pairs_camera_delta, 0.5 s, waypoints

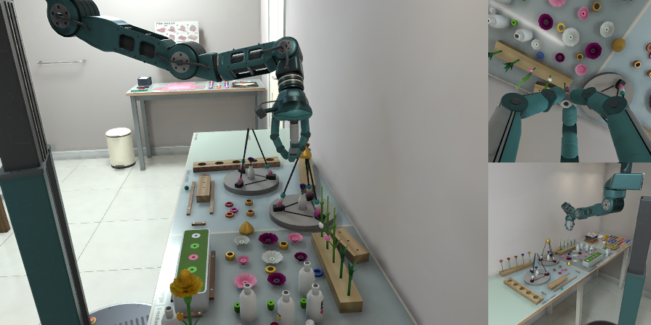R 115 -22 925, 3 93 37, -5 -36 93, 11, tips 0 -16 152, 8 5 153, -14 8 154. Base. Camera 620, -3 -93 -36

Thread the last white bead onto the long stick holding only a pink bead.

position x=+0 y=-9 z=+23 rotation rx=-0.2 ry=-4.4 rz=+0.1 grip=-11 thumb thumb_x=+0 thumb_y=+4 thumb_z=-2 index index_x=-4 index_y=-2 index_z=-2 middle middle_x=+5 middle_y=-3 middle_z=-2 | base forward=+1 left=+0 turn_left=+0.0
